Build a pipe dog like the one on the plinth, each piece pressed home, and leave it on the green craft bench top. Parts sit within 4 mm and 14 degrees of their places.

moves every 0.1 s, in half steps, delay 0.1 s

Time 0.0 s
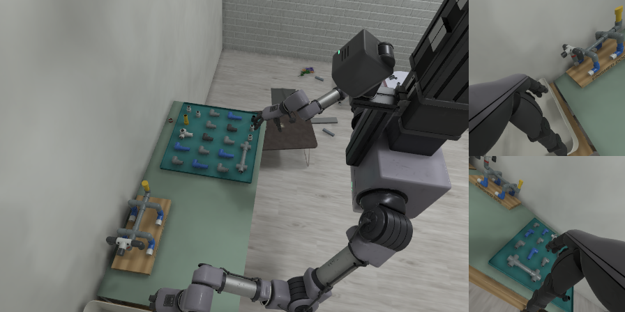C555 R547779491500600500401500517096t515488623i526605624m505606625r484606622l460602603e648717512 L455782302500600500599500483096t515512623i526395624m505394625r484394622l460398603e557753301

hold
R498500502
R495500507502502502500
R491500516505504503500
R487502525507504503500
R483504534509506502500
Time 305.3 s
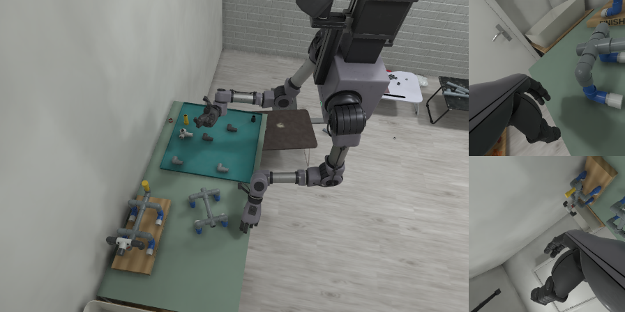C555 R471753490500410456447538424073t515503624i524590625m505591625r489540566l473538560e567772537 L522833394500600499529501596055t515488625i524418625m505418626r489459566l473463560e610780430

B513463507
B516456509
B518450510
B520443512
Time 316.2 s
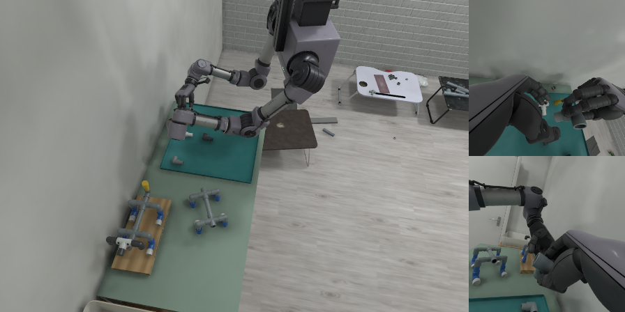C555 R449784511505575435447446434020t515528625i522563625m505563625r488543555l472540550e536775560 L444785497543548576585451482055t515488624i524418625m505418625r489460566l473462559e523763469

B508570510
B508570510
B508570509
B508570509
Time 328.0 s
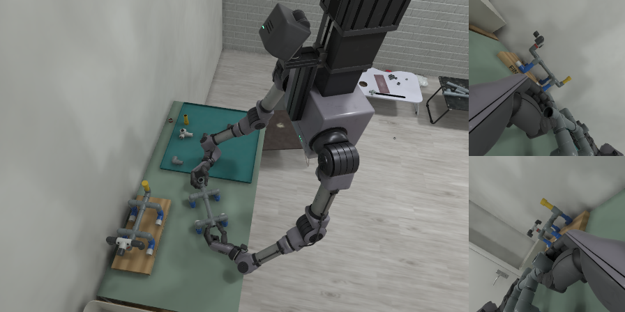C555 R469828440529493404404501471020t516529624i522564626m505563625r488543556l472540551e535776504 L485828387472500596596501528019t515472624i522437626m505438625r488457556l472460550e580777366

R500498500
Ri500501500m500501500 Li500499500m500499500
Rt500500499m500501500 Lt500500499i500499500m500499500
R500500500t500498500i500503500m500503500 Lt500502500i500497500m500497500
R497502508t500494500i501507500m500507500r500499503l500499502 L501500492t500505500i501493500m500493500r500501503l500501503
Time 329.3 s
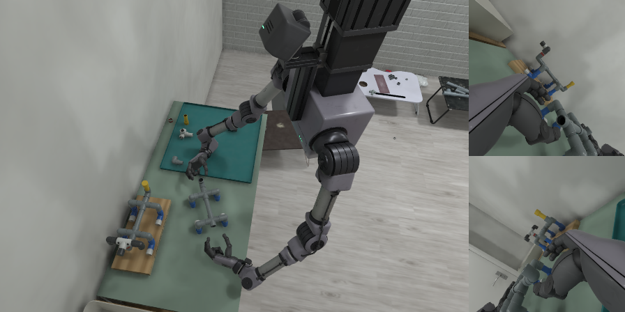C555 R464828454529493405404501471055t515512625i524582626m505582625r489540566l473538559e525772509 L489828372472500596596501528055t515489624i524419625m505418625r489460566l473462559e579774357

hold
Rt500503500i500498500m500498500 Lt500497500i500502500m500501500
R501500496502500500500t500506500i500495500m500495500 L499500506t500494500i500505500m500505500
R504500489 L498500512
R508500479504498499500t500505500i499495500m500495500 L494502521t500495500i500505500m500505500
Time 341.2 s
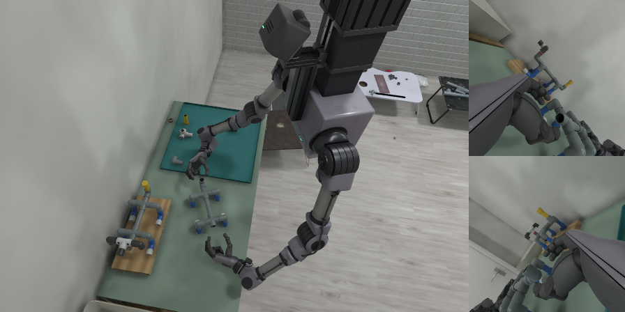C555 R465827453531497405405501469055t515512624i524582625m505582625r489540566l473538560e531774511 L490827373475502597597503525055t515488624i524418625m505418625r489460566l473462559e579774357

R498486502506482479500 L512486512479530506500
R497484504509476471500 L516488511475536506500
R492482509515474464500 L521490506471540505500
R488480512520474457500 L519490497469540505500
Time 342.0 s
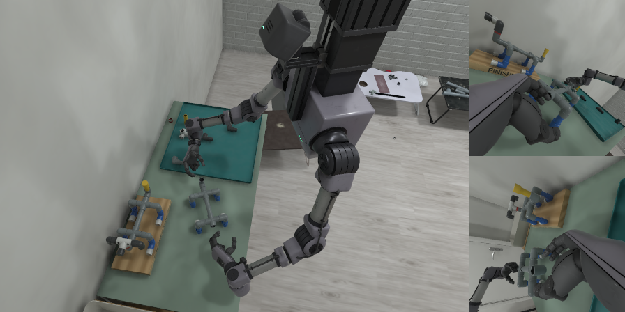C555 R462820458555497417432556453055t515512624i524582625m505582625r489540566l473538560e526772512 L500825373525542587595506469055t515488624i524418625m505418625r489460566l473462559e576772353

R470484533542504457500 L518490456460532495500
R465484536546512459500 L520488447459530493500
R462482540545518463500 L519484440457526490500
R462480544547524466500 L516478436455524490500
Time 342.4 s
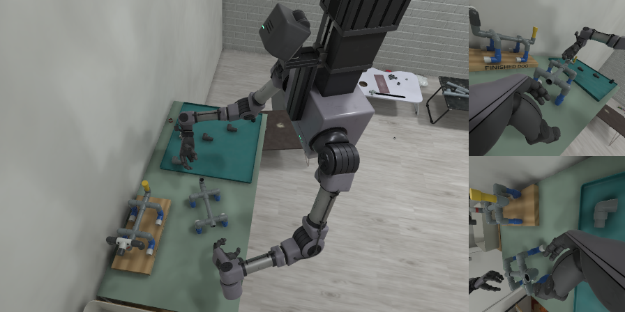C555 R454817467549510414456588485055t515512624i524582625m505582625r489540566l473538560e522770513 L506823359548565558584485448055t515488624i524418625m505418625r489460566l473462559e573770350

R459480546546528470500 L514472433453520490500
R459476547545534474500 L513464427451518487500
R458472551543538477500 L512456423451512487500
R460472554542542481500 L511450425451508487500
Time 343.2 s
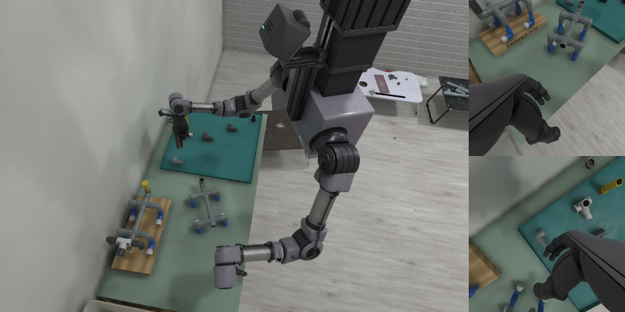C555 R438811489510554416495584554055t515512624i524582625m505582625r489540566l473538560e518767513 L511808333562579506574445461055t515488624i524418625m505418625r489460566l473462559e571769347

R513556561551534489500 L497524562489492525500
R528568560555528488500 L495534586498490532500
R538566558557524488500 L498530601503488537500
R543558554559520490500 L500518602505484541500
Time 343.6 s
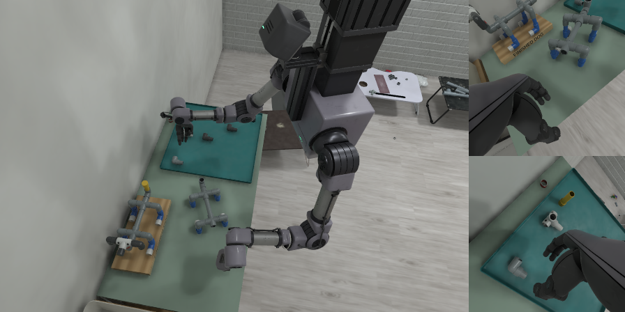C555 R440824503498581442518557580055t515512624i524582625m505582625r489540566l473538560e519769507 L509814348545589504586458470055t515488624i524418625m505418625r489460566l473462559e581775359

R544546549558514492500 L503500594506480544500
R544536540558510492500 L508486583509478542500
R535524531552506493500 L509476561508478536500
R527514519541502495500 L509472540505480529500
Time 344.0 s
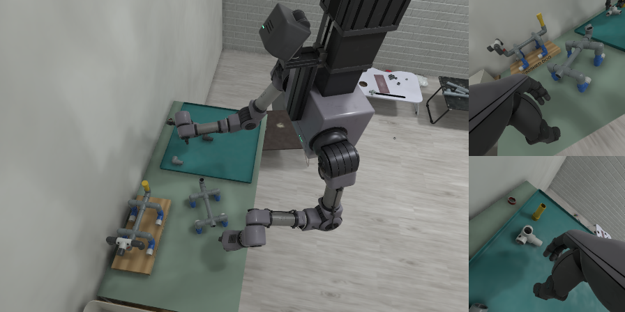C555 R449832515499598481529519594055t515512624i524582625m505582625r489540566l473538560e523772499 L509813367514598512598488483055t515488624i524418625m505418625r489460566l473462559e598779378

R517506509529498499500 L506478523505486519500
R511504504518498499500 L503486515504492511500
L501492504501496504500
hold
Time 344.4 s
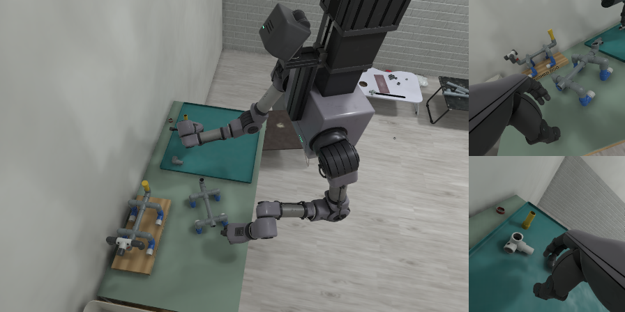C555 R452834518500600499529501596055t515512624i524582625m505582625r489540566l473538560e526773494 L510809372500599516600501492055t515488624i524418625m505418625r489460566l473462559e607777388

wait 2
R500500500
hold
B503503505
B511512519
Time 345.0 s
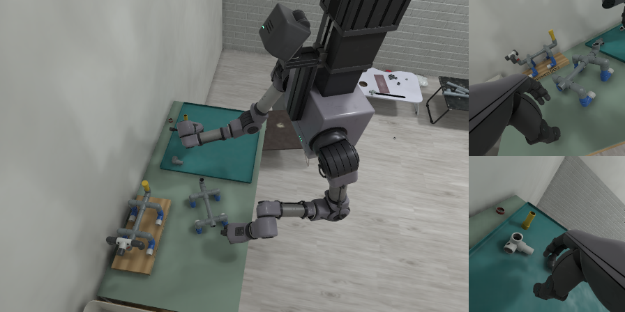C555 R452834518500600500529500596055t515512624i524582625m505582625r489540566l473538560e525773493 L510809372500599516600501492055t515488624i524418625m505418625r489460566l473462559e607777388

B520524536
R496500489500500500500 B525530545
B522527540
B513516524
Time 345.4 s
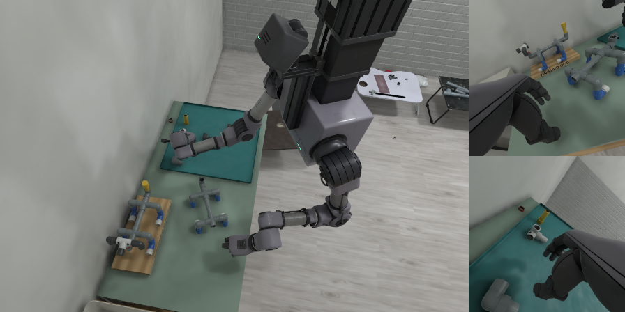C555 R441834496500600499520501598055t515512624i524582625m505582625r489540566l473538560e517773479 L511809356499599515600501501055t515488624i524418625m505418625r489460566l473462559e608777381

L503504509
hold
hold
hold
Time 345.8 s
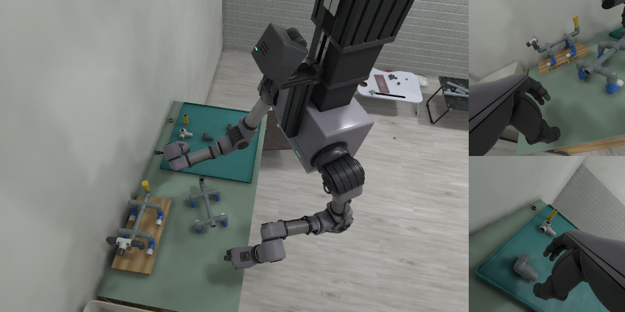C555 R437834487500600500516500599055t515512624i524582625m505582625r489540566l473538560e513773472 L513809349498599516600501505055t515488624i524418625m505418625r489460566l473462559e608777378

hold
hold
hold
hold
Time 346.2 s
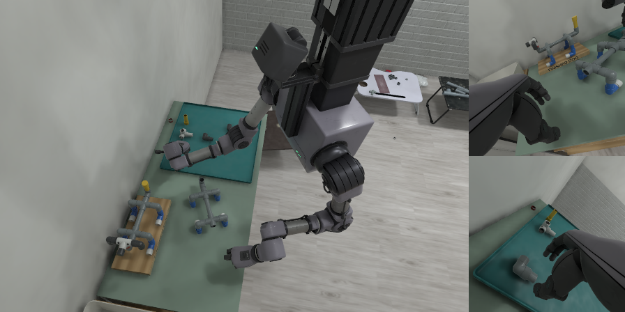C555 R437834486500600500516500599055t515512624i524582625m505582625r489540566l473538560e513773472 L513809349498599515600501505055t515488624i524418625m505418625r489460566l473462559e608777378

R500506500t500503501i500498500m500498500
R498514499t500506501i500495500m500495500
R497524497
R497534497t500505500i500495500m500495500
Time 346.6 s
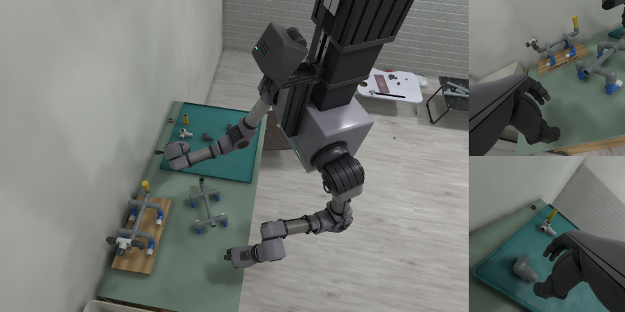C555 R437835486500600500516500599051t515514625i523580625m505580625r489540566l473538560e512773471 L513809349498599515600501505055t515488624i524418625m505418625r489460566l473462559e608777378

R499542497t500504500i500495500m500495500
R499542497t500504500i500495500m500495500
R501536498t500504500i500495500m500495500
R500526500t500504500i500495500m500495500
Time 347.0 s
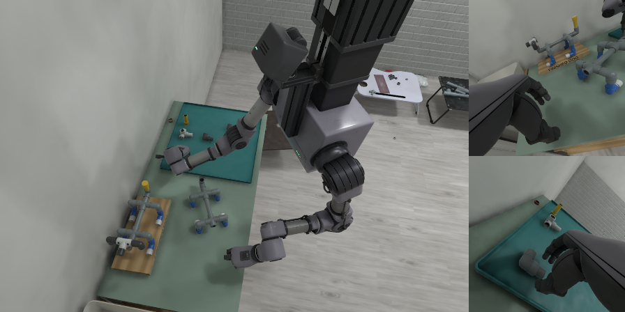C555 R436844485500600500516500599038t515520625i523573625m505573625r489540566l473538560e509771469 L513809349498599515600501505055t515488624i524418625m505418625r489460566l473462559e608777378

R500516500t500505500i500495500m500495500
R500508500t500505500i500495500m500495500
Rt500505500i500495500m500495500
Rt500505500i500495500m500495500
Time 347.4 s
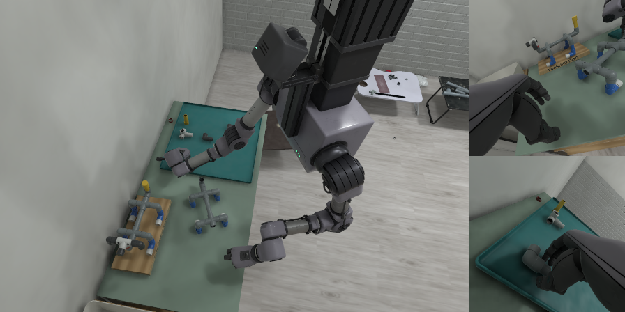C555 R436848485500600500516500599026t515525625i522567625m505567625r489540566l473538560e508771469 L513809349498599515600501505055t515488624i524418625m505418625r489460566l473462559e608777378

Rt500506500i500495500m500495500 L497500503502502501500
Rt500501500i500499500m500495500 L493500510503504503500
Rm500495500 L488500519508506507500
R499498502t500506498i500497499m500498499 L483500528512510508500
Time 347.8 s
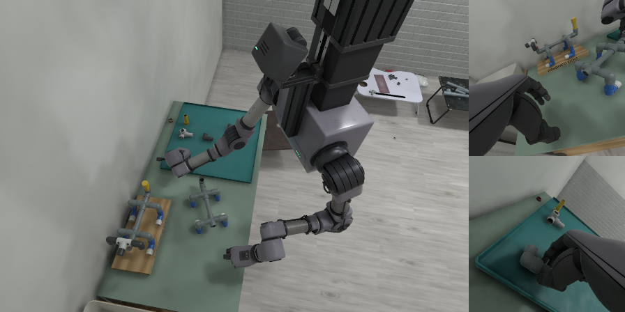C555 R436848485500600500516500599019t515529625i522563626m505562626r489540566l473538560e508771469 L512809350497599517600502504055t515488624i524418625m505418625r489460566l473462559e607777378

R500492500t501516496i499493498m500496498r500500498l500500498 L477500539517514512500
R498484499t502523493i499490497m500493496r500500497 L471496545520516515500
R498468499i499491497m500491495l500500497 L469492551524516518500
R498452499500498500500t501516495m500491496r500500497 L468488553525516521500
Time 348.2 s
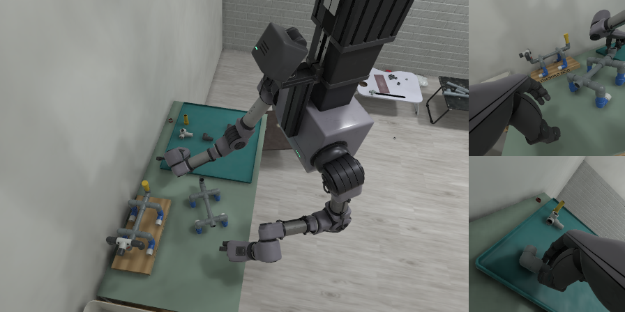C555 R436845485500600500516500599015t515532624i522562625m505562625r489540564l473538558e510772470 L506808359490595531599512494055t515488624i524418625m505418625r489460566l473462559e605778378

R501446498495494496500t501513496i499493498m500493497r500500497l500500498 L471484552525514521500
R504448495490492493500t501514496i499492498l500500498 L471480552527514521500
R505462491481486488500t502516495m500492497r500500497l500500498 L472476548526512523500
R507480485473478485500t502518494i499490497m500491496l500500498 L473472546526512523500
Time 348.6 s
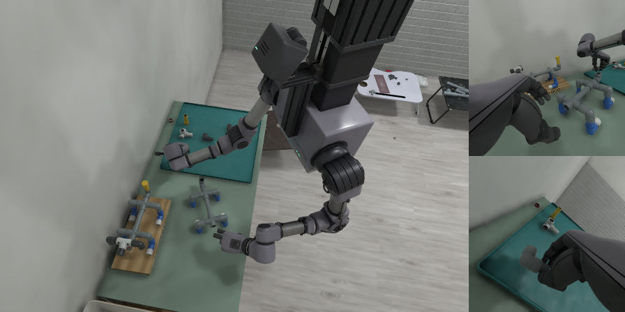C555 R437834484504600494511505599015t515532624i522562625m505561625r489540560l473538555e513773473 L499804371481585549595529487055t515488624i524418625m505418625r489460566l473462559e604778377

R509500480466470483500t502516495i499492498m500492497r500501497l500501498 L475470545525510521500
R507510473460464481500t501513496i499493498m500493498l500501498 L476466541525508521500
R506512468455458482500t501514495m500493497r500501498l500501498 L477462539528508524500
R507508466456456486500t502516495i499491497m500491497r500501499l500501498 L478460535528508524500
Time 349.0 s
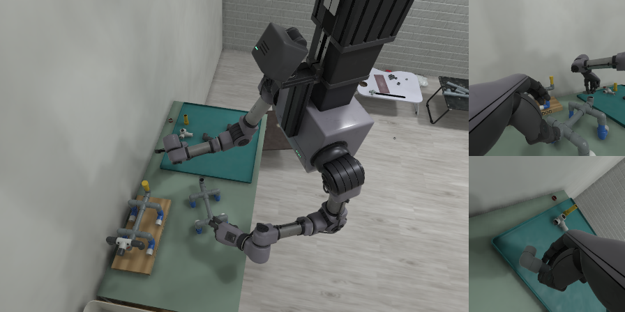C555 R439834479519595474493527596015t515532624i522562626m505562625r488541557l473538553e513774477 L494798380473573563589544487055t515488624i524418625m505418625r489460566l473462559e602779377

R509504465457456490500t502518494i499490497m500490496r500501499 L481456532527506521500
R507498464458456493500t502519494r500501499l500501499 L481454527527504521500
R507492464458454495500i499490496r500501499l500501499 L481454521529502522500
R508486463456454499500 L479452514529500522500
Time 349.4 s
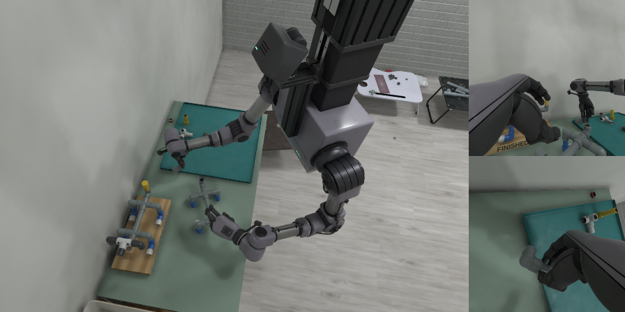C555 R442834470541579454465560572014t515532624i522561626m505561625r488542556l472539551e513773484 L489786388465550579578563495055t515488624i524418625m505418625r489460566l473462559e599779376

R510482463457456503500 L479454508527496519500
R509478465458454506500 L477456501530494518500
R512474464458454507500 L473458493531490516500
R511470466459456510500 L470462482530488512500
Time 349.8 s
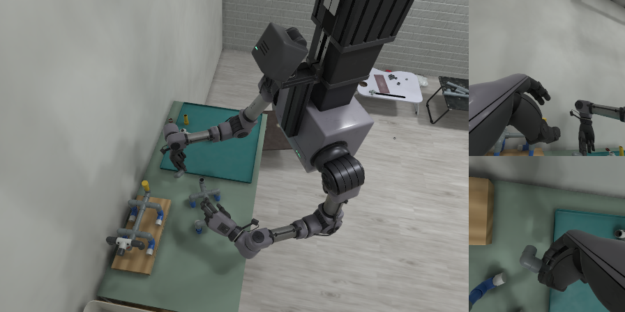C555 R444829462556565449444576534014t515532624i522561625m505561625r488543556l472540551e513773489 L484776390456527586568572512055t515488624i524418625m505418625r489460566l473462559e596780375

R513466466458456514500 L470464476530486510500
R512464468457456516500 L469466471531484508500
R512462468458456518500 L469472467532484506500
R514458471458458520500 L470474463532484506500
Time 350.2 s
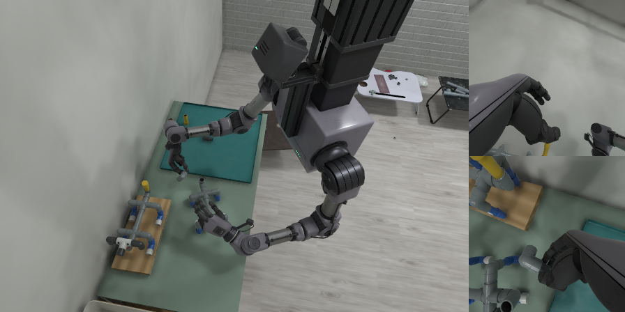C555 R448821454567555451432573490014t515532624i522561625m505561625r488543556l472540551e513772495 L477767384446504584560571535055t515488624i524418625m505418625r489460566l473462559e593780372

R517456472457460522500 L471476459530484503500
R519452474459460523500 L472480457531482502500
R519450474459460525500 L470484455532482500500
R518448476458462526500 L471488453530484499500
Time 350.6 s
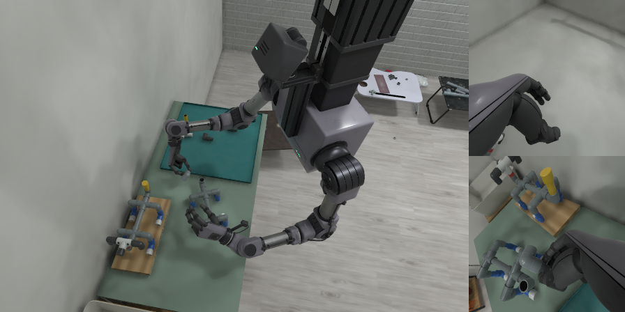C555 R451813449572553456431555453014t515532624i522561625m505561625r488543556l472540551e513771499 L471762376437486577554563555055t515488624i524418625m505418625r489460566l473462559e591780370

R520446477455466528500 L472492451530484497500
R521446479455466528500 L472496451531484495500
R525442481455468530500 L471496459527486494500
R525438481454470532500 L468496469523488493500
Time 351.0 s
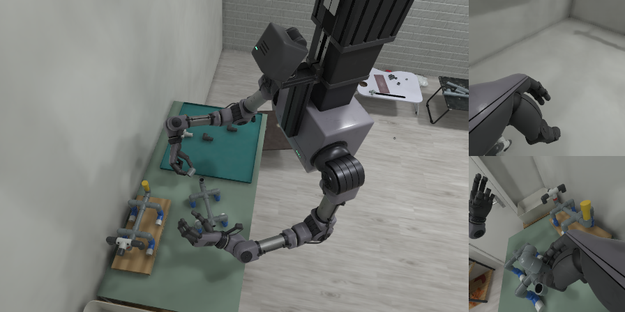C555 R456801444573555459440521423014t515532624i522561625m505561625r488543556l472540551e513769504 L464759365429472564547548574055t515488624i524418625m505418625r489460566l473462559e587780368

R526440483456472532500 L470496482518492495500
R526438485454472532500 L473496493513494498500
R530434486452474533500 L477494501507496498500
R531432489452476531500 L483492507
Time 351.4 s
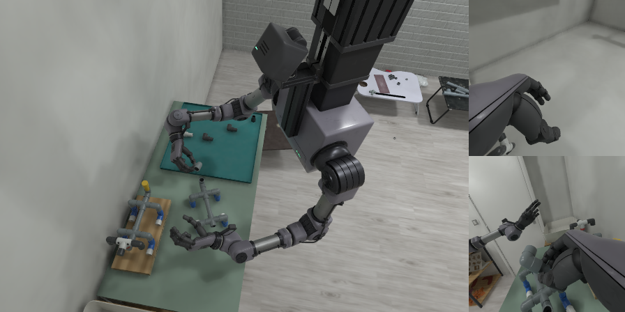C555 R462786440568558454462474411014t515532624i522561625m505561625r488543556l472540551e514767511 L457758360423465554544534583055t515488624i524418625m505418625r489460566l473462559e581780370

R532432491452480531500 L491494508
R532430493450480532500 L495498503
R535428494449482530500
R535424496447484529500
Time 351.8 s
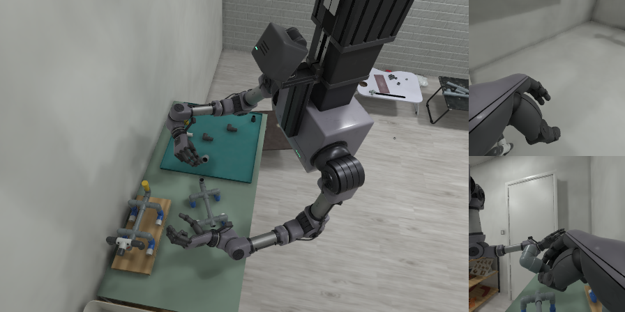C555 R469771438561555444486437423014t515532624i522561625m505561625r488543556l472540551e514764516 L455757361423466554543534583055t515488624i524418625m505418625r489460566l473462559e580780371

R536422499445488529500
R537420503445490527500
R538418506444492524500
R536418507444494524500
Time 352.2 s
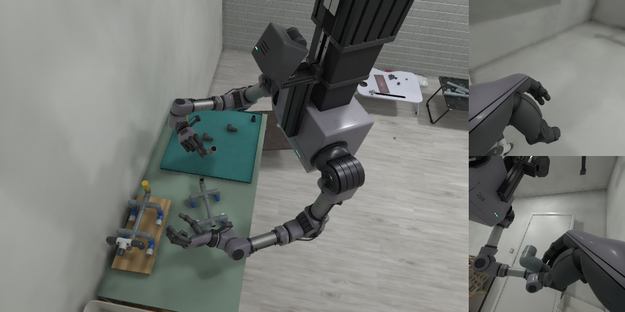C555 R477753437556542429509412454014t515532624i522561625m505561625r488543556l472540551e514762521 L455757361423466554543534583055t515488624i524418625m505418625r489460566l473462559e580780371

R529420507443500522500
R518430504444506518500
R496448494446516516500t504519494i499491497m500490495
R471470480451526516500 L500500500
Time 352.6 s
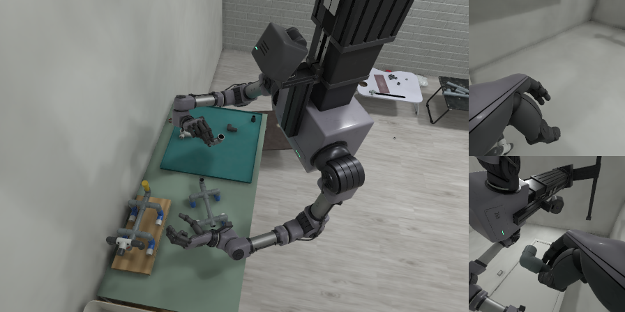C555 R481736438549518415524403493014t515532624i522561625m505561625r488543556l472540551e514760523 L455757361423466554543534583055t515488624i524418625m505418625r489460566l473462559e580780371

R443496463454536513500
R423518446459544510500
R414534428464550507500t501516495i499492498m500492497
R415542418471550505500t501518494i499491497m500492496
